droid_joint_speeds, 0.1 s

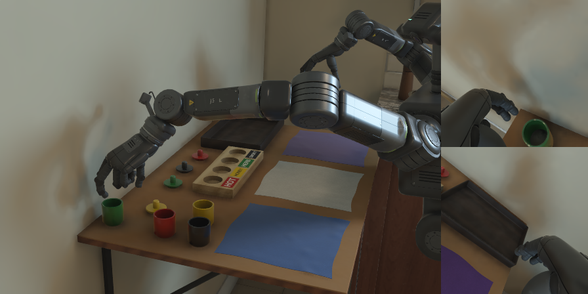R joints 117 56 -75 117 -94 88 -131, 454 -194 1084, 0 0 -100, 97 22 0, 96, tips 15 -12 123, 21 106 124, 4 106 125, -13 107 122, -28 104 102. L joints -33 128 15 63 99 -49 72, 580 634 999, 22 -8 -97, -41 -91 -2, 70, tips 15 -5 125, 23 -90 126, 6 -89 125, -10 -40 66, -22 -39 60. Torso joints 211. Base. Camera -210 1457 1531, 50 -79 -36, -84 -54 1

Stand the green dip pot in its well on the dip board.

[0.00, 0.00, 0.00, 0.00, 0.00, 0.00, 0.00, 0.00, 0.000, 0.000, 0.000, 0.000, 0.000, 0.000, 0.000, 0.000, 0.000, 0.000, 0.000, 0.000, 0.000, 0.000, 0.000, -0.18, 0.17, -0.03, -0.09, 0.01, -0.07, 0.76, 0.27, 0.000, 0.000, 0.000, 0.000, 0.000, 0.000, 0.000, 0.000, 0.000, 0.000, 0.000, 0.000, 0.000, 0.000, 0.000, 0.000, 0.000, 0.000, 0.00]
